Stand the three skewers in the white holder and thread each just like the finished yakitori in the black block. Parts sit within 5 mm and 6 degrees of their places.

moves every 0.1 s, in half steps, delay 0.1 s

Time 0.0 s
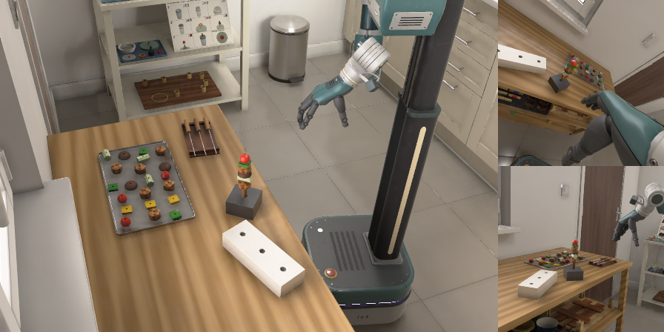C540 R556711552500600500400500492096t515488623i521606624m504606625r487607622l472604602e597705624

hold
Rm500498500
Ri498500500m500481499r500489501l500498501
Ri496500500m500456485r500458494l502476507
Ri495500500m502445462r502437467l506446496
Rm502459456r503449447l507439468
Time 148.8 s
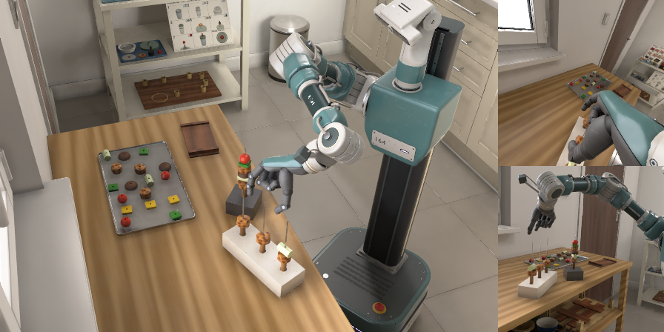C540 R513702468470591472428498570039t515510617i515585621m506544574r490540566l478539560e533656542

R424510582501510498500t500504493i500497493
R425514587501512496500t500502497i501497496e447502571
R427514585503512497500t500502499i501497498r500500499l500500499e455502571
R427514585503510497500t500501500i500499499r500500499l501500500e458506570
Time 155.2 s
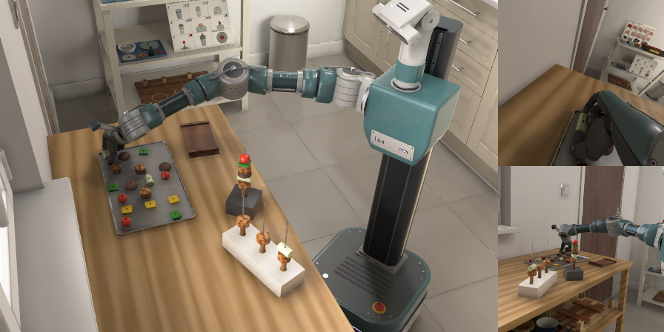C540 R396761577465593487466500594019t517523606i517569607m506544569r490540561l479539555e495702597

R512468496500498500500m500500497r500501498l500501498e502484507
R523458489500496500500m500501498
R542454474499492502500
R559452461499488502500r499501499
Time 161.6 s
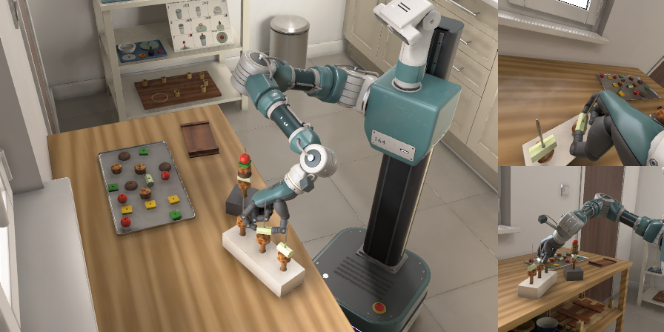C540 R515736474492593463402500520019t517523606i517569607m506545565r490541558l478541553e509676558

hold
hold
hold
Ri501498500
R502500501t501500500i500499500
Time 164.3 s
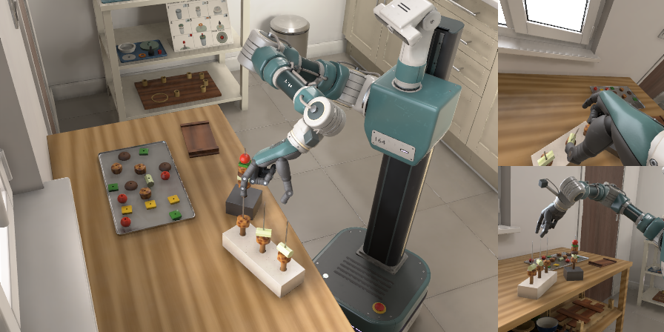C540 R515705474492593463402500520063t516495624i514602625m506544574r490540566l478539559e514663562

Rt499494500i501504499
Rt499497499
hold
R501496503t499504501i499497501
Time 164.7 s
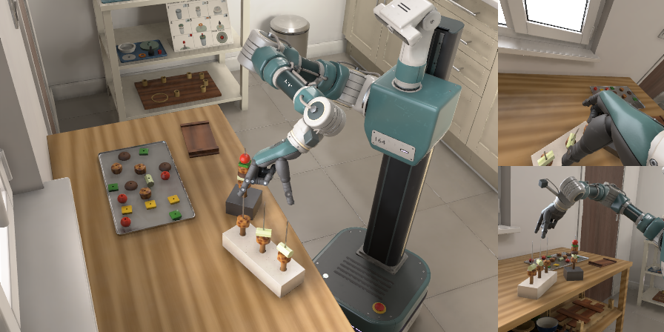C540 R515705474492593463402500520071t516488623i515603625m506544574r490540566l478539559e514663562

R496492511502502501500t499510502i499492501
R490488524503504499500t500515501i500488500
R479480544503506497500i500490500
R466472563501510496500i500491500
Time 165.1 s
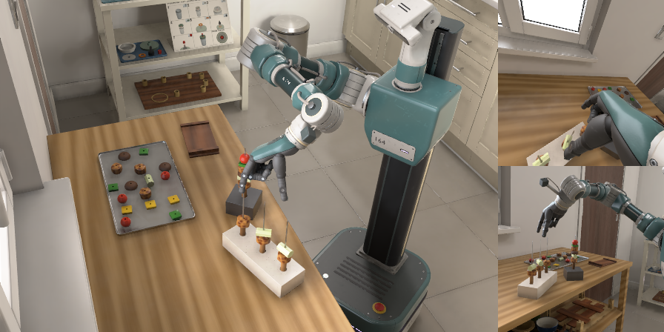C540 R514703477492593464402500522052t515500626i515592626m506544574r490540566l478539559e513663564

R455474578503514497500t500505499i500489500
R447484582503518497500t500510500i500490500e484498566
R439504575505522497500t500512500i500492499e492490563
R435522569503526499500t500506500i500498500m500500499r500500499e490498554
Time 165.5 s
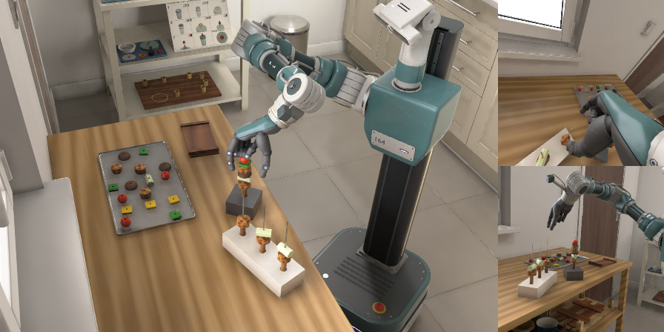C540 R503699493491594466405503532037t515510625i515580626m506544574r490540566l478539559e509662577

R430540563502530501500t500499500i500498500m500500501r500501500e484516543
R427552560502532501500t500502500m500500501r501500500e480530535
R425556559504532501500t500502500i500496500m500499500r501500500e479534531
R425554559504530501500t500507499i501493499m500500497r500500497l501500498e480536529
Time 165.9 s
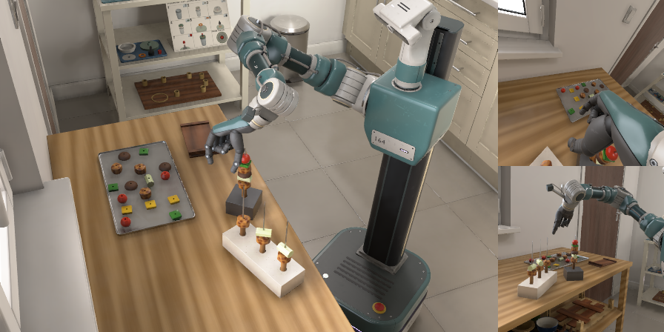C540 R488708506485594470414503551032t515514624i515577626m506544575r490540566l478539559e506665587

R425554559502530501500t500501500i500499500m500500499r499500500l501500500e482534528
R426554557502532501500t500501500i500503500m500500501l500500501e485534527
R426556557502532501500m500500502e485534520
R426554557502532501500e485534518
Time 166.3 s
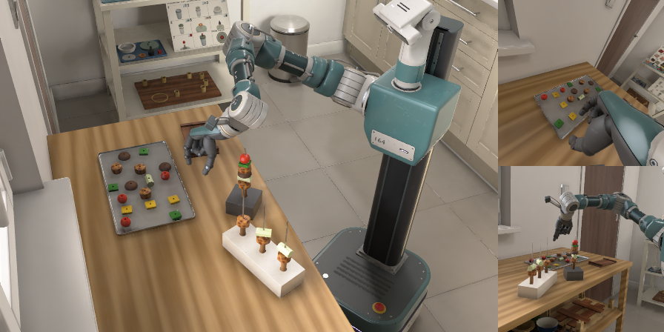C540 R471720518480595476428502569028t515517624i515576625m506543574r490540566l479539559e502671593

R425554559502532501500
R425554559502532501500
R426556557502530501500
R426556557502530501500
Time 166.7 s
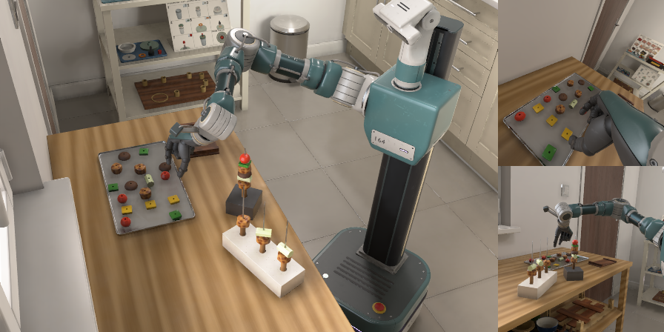C540 R455732530476595483446501584029t515517624i515577625m506543574r490540566l478539560e500678596

R428554556502530501500
R432554553502530501500
R445550545502524501500
R459544533502518501500
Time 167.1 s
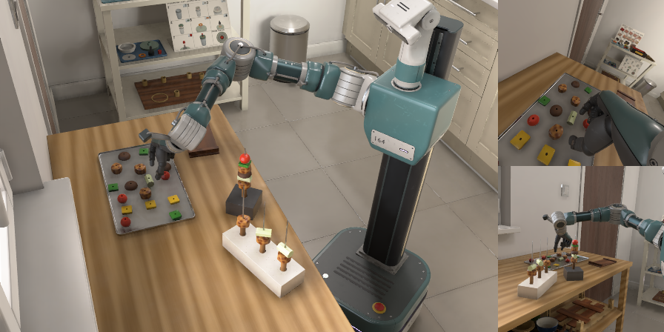C540 R439744542473596489465500594029t515517624i515577625m506543574r490540566l478539560e498686596

R477530520
R491518508499504502500
R499508504499502502500
hold
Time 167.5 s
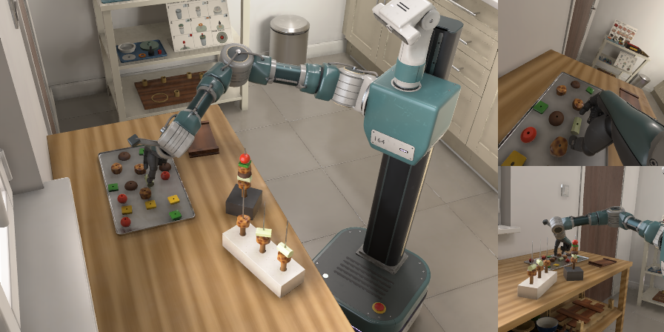C540 R435750545472596491471500596029t515517624i515577625m506543574r490540566l478539560e497689594

hold
R504498499
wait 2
R503502505500496500500
R501510509500494500500e501498509
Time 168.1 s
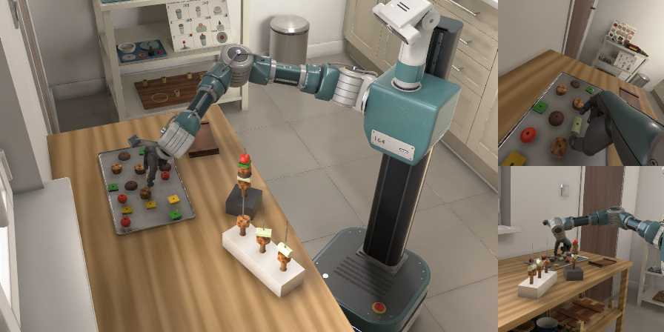C540 R435750545472596492471500596029t515517624i515577625m506543574r490540566l478539560e497690594

R502520513500492500500
R503526511500492500500
R503528509
R503526505500498500500
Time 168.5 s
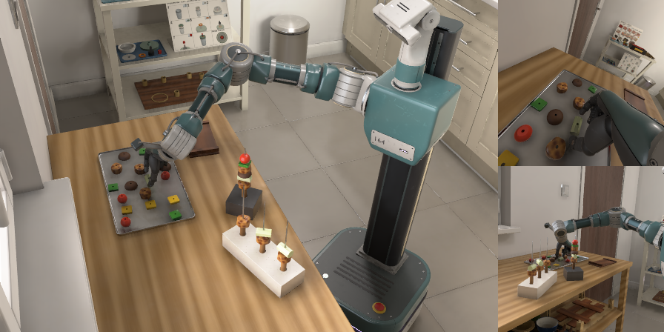C540 R435755548473596490466500594029t515517624i515577625m506543574r490540566l478539560e497690597

R504518501e497522503
R502508501e497522503
R502502501
hold
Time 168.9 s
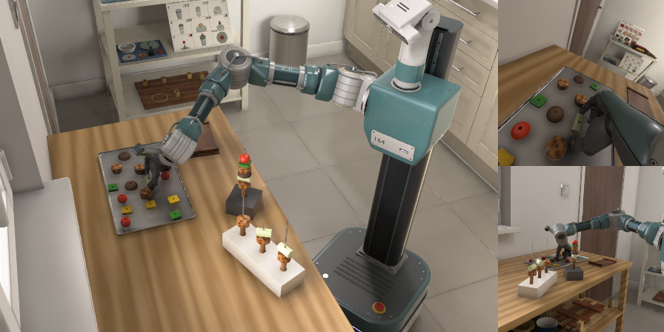C540 R434758548473596490465500594029t515517624i515577625m506543574r490540566l478539560e496694598

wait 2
R501498503t500505500i500495500
hold
Rt500505500i500495500
Rt500504500i500495500
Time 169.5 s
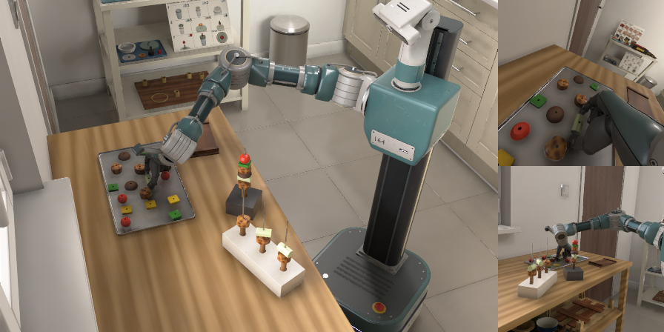C540 R434758548473596490465500594024t515520624i515574625m506543574r490540566l478539560e496694598

Rt500504500i500495500
Rt500501500i499500500
R502498501t500503499i500496499m500500499l501500499
Rt500506499i501494499m500500497r500500497l501500497
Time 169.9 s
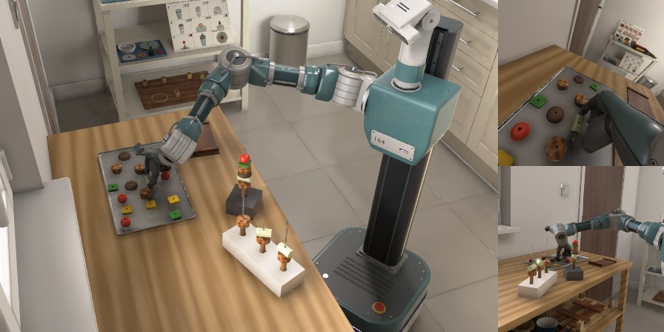C540 R434758548473596490465500594020t515522625i515571626m506543574r490540566l478539560e496694598

hold
Rt500507499i501493499m500500497r500500497l501500497
R502490501m500500497r500500497l500500498
R504480499m500500497l500500498
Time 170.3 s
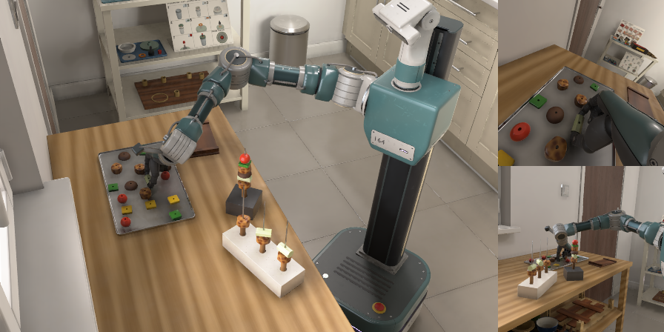C540 R434758548473596490465500594019t515523624i515570625m506543571r490540563l479539557e496694598

R512464496499496502500m500500497r500500497l500500498
R523452489499492502500
R541440478497484501500m500500497r500501498l501501498
R558436467497478501500
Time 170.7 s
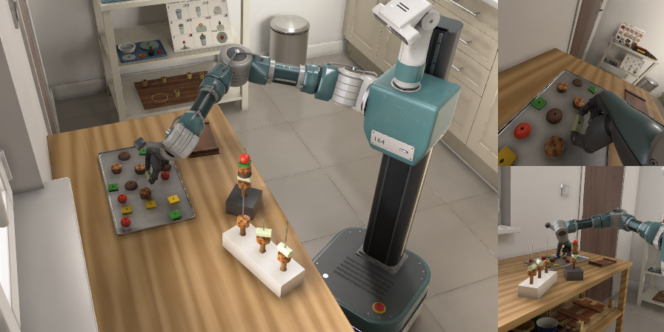C540 R436752547472595489463500593018t515523624i515570625m506543568r490540560l479539554e497692600

R570434460497474503500e509472524
R578434455497470503500e509470518
R582432451495468503500t501507499m500501500r500501499l500501500
R582434451496468501500
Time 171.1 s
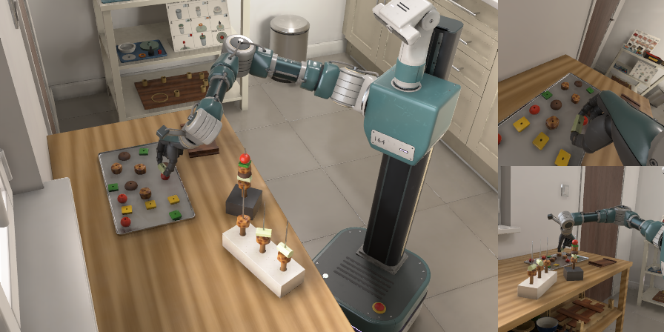C540 R449739539473595482446501584018t515523624i515570625m506543566r490541559l479540553e498687605

R581434453496468501500
R582434451496468501500
R582432451496468501500e508470494
R580434451494468500500e509466491
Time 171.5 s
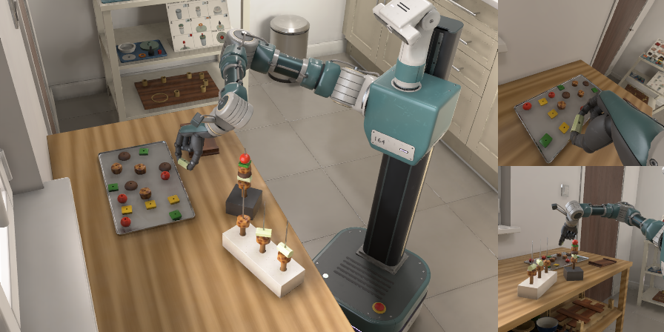C540 R466725529477593473428502570019t515524624i515570625m506544566r490542558l479541553e499682605

R580436451496472501500e508468482
R581440447496478501500e509464467
R584448439500490500500e517446442
R584456433503504499500e535420419
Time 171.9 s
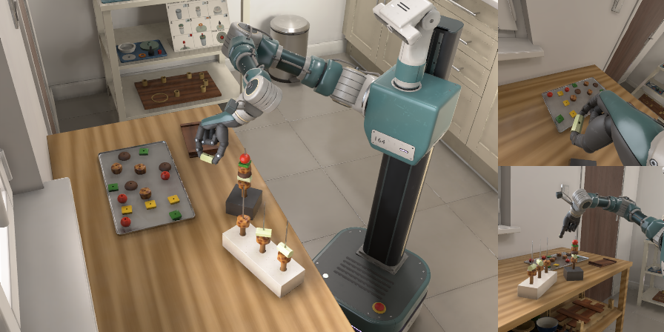C540 R483712518482592466416504554019t515524624i515570625m506544566r490542558l479541553e501675601

R584466427507518498500e556402394
R580470424509530499500e576402380
R575476428511532497500e584418381
R568480436509530497500e584440395
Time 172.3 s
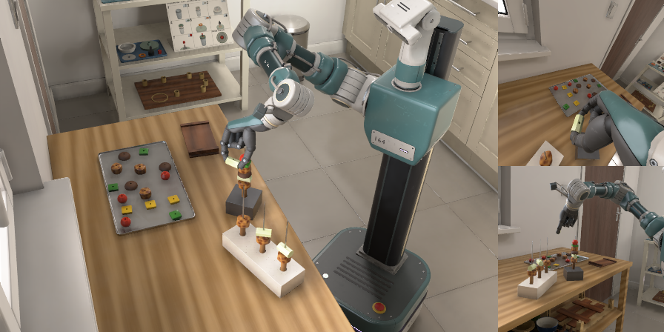C540 R500705504480594472422502563019t515524624i515570625m506544566r490542558l479541553e512656580

R551484456505522497500e561466424
R533490471503514499500e541482453
R515496488e521492475
R508498496500502500500
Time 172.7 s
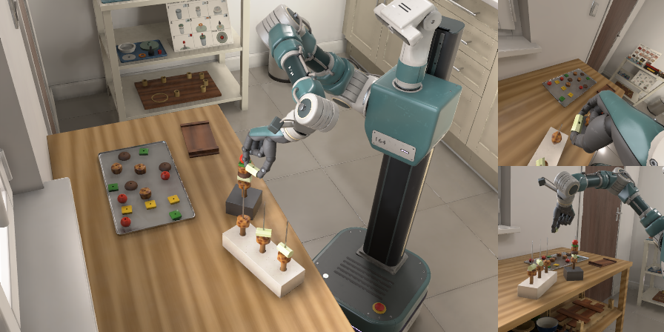C540 R510702494478596481434500575019t515524624i515570625m506544566r490542558l479541553e526647564

hold
hold
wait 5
R497500497
R492502493500502500500
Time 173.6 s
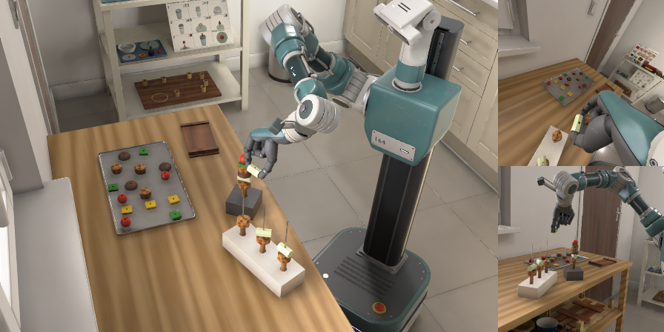C540 R511702493478596481435500576019t515524624i515570625m506544566r490542558l479541553e527647563

R484504486500504500500
R477506482502506501500
R477508482
R484510486499504502500
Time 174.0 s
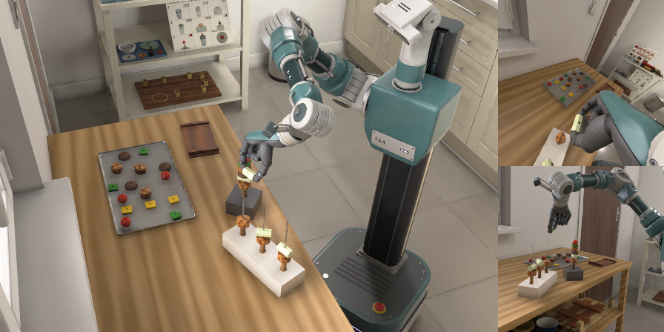C540 R507703491478596482436500577019t515524624i515570625m506544566r490542558l479541553e527648560

R492512493
R499514497
R502518501
R504524501
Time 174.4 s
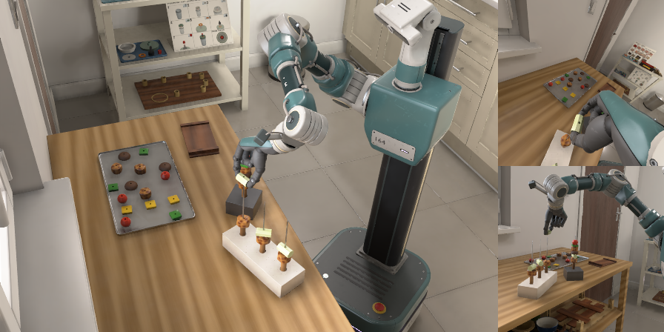C540 R504706489477596482438500578019t515524624i515570625m506544566r490542558l479541553e526651558

R504536501
R503546499e492514491
R502558501e491518489
R504568501e487524487
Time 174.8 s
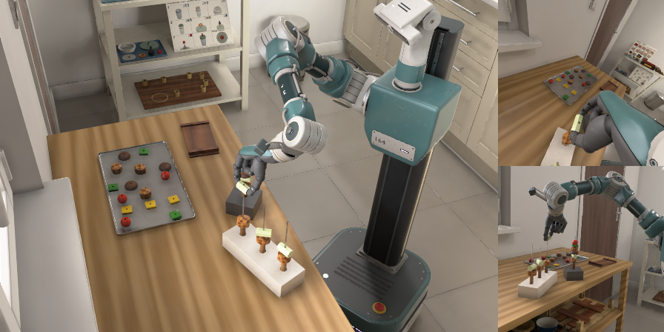C540 R504712489477596482438500578019t515524624i515570625m506544566r490542558l479541553e525653557

R504572501e484528486
R502568501e486528485
R504558501e490524486
R504544501
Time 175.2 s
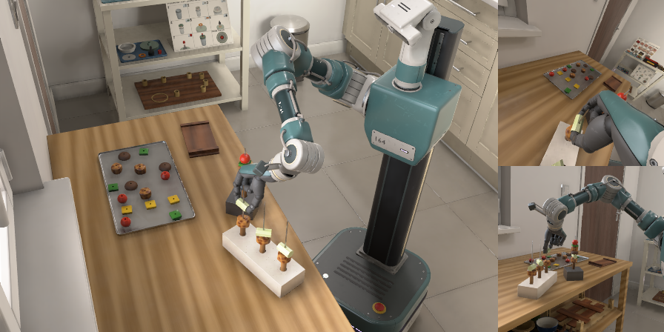C540 R504727489477596482438500579019t515524624i515570625m506544566r490542558l479541553e522658554

R504526499
R502514501
R502504501
hold
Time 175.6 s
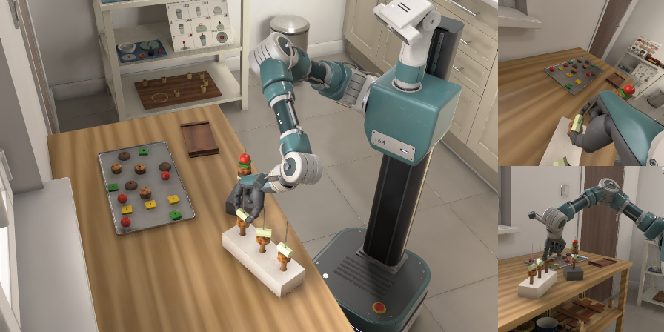C540 R504734489477596482438499579019t515524624i515570625m506544566r490542558l479541553e521661552

hold
R502500501t500503499i500497499
R502502501t499500500i500499500
Rt500499500i500501500
R504498499t500498500i500502500
R504490499t500498500i500502500
R502476501t500497500i500503500
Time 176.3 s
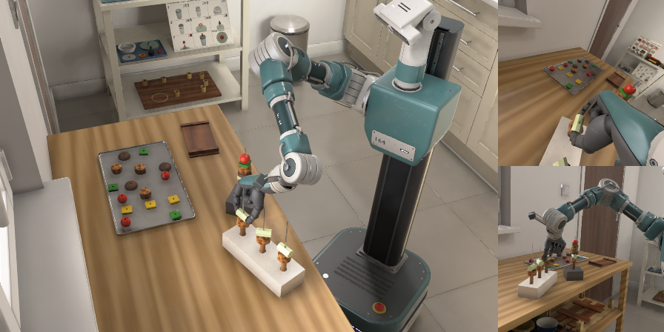C540 R504734489477596482438500579021t515522624i515571625m506544566r490542558l479541553e521661552

R502456501t500496500i500504500m500499503r500500502l500499502
R502436501m500499505r500499504l500499504
R503418499i500502500m500500506
R502408501m500500505r500500503e520466517
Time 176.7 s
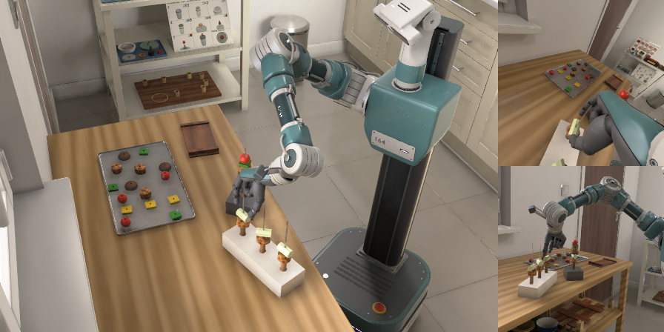C540 R504726489477596482438500579027t515518624i515575625m506543568r490541560l478540555e522658554

R502412501r500500503l500500502e521468513
R504426499m500500502e518476508
R503448499r500500502e511486504
R502466501r500500502l500499501
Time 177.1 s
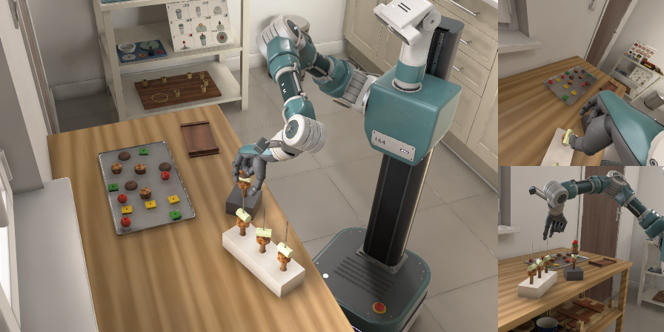C540 R504709489477596482438500578028t515517624i515576625m506543573r490541564l478540558e526651557

R502482501
hold
Rl501500501
hold
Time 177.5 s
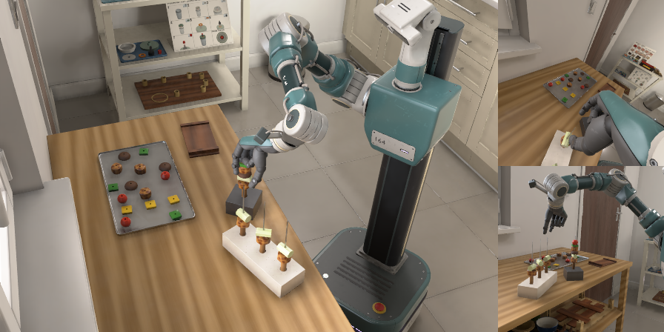C540 R504704489477596482438500578028t515517624i515576625m506544574r490541566l479539559e527650558

hold
Rt500497501i500505501
Rt500488501i500514501
Rt500478500i500522500
Rt500475498i500522498
Ri500515497
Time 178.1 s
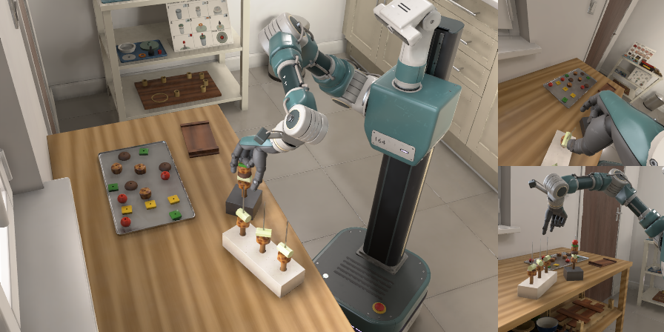C540 R504704489477596482438500578046t515506626i515590627m506544574r490541566l479539560e527650558

Rt500491498
Ri500503499
hold
R502500501t500502501i500497501
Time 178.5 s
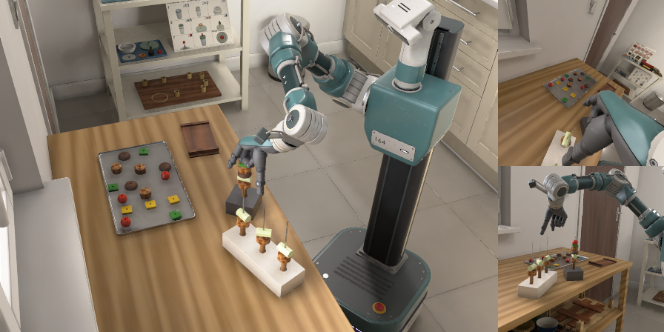C540 R504704489477596482438500578071t515488623i515603624m506544574r490541566l479539560e527650558

R489500501499498497500t500508501i500490501
R473500504496496492500t500512501i500488501
R445502507492492485500t500513501i500489497
R425504511489490482500i500489489
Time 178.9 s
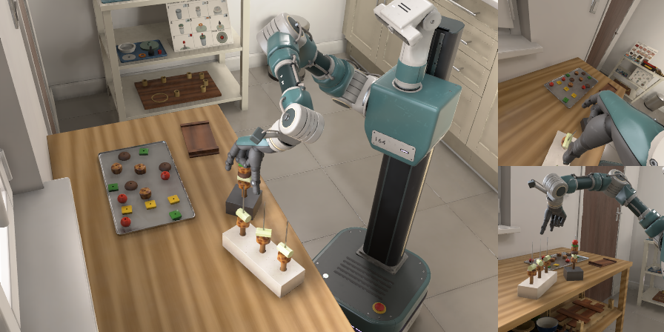C540 R501704489479596481437502577061t515494624i515595626m506544574r490541566l479539560e525651559

R410512518491492484500i501487483
R408522528492498487500t500501497i501490486e460528537
R412534542496506494500t500505493i500497492e465526535
R420544551497514501500t500510486i500499498e468528533
